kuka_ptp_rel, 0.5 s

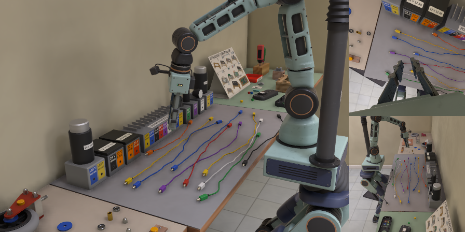R joints -14 6 26 113 -14 54 13, 396 234 228, 21 -3 -98, 55 -82 14, 26. Torso joints 307. Base. Camera -226 1261 661, 48 -81 -33, -86 -50 -3

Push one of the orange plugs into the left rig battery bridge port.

PTP_REL {A1 10.35, A2 4.04, A3 -3.87, A4 6.94, A5 -0.61, A6 -21.10, A7 -30.30}
